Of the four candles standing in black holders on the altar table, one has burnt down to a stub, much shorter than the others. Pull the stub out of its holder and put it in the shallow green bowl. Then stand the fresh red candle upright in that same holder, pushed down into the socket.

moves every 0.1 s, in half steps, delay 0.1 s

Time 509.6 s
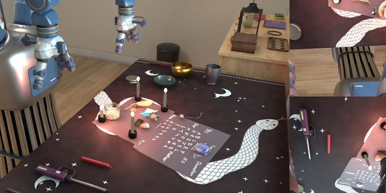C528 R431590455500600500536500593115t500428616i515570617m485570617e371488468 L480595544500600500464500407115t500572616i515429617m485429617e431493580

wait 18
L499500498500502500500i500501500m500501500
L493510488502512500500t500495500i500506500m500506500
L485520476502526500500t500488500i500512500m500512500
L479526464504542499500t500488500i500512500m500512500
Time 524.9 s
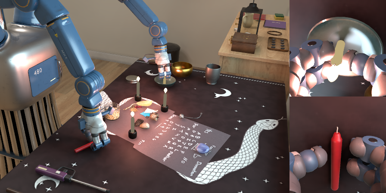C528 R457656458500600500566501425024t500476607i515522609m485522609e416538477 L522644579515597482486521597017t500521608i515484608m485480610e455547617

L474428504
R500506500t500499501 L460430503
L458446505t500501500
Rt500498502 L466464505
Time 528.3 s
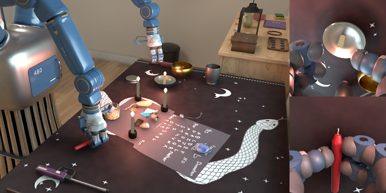C528 R457654459501600499566498425007t500484607i515513609m485514610e417536478 L512626581515597482485520597030t500527608i515475609m485474610e449528622

R500512500499500498500
R500506500
hold
hold
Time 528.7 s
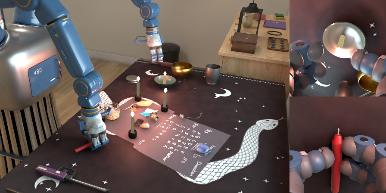C528 R457656459502600498566497425006t500485606i515514610m485514610e417537478 L512626581515597482486521597030t500527608i515475609m485474610e449528622

R500500500
hold
hold
hold
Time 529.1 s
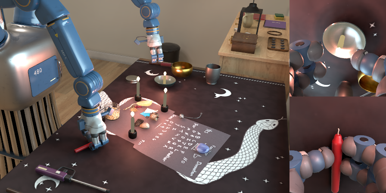C528 R457656459502600498566497425007t500484607i515514610m485514610e417537478 L512626581515597482485520597030t500527608i515475609m485474610e449528622

R500500500
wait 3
Rt500501499i500499499m500499499
Rt500501500m500499500
Rt500499500i500501500m500501500
Rt500498500i500501500m500501500
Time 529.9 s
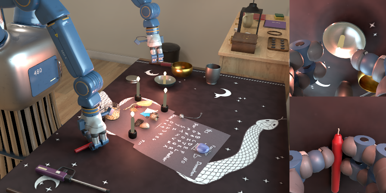C528 R457656459502600498566497425007t500484607i515514610m485514610e417537478 L512626581515597482485520597030t500527608i515475609m485474610e449528622

Rt500497500i500502500m500502500
Rt500497500i500503500m500503500
Rt500497501
Rt500497501i500502500
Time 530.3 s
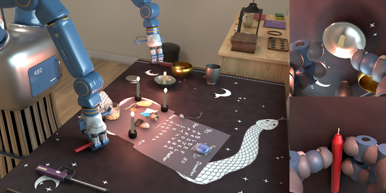C528 R457656459502600498566497425012t500482606i515517610m485517610e417537478 L512626581515597482485520597030t500527608i515475609m485474610e449528622

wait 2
Rt500497502i500499500m500499500
Rt500503502i500494501m500494501
Rt500503501
Rt500504501i500493502m500493502
Rt500505500i500492500m500494500
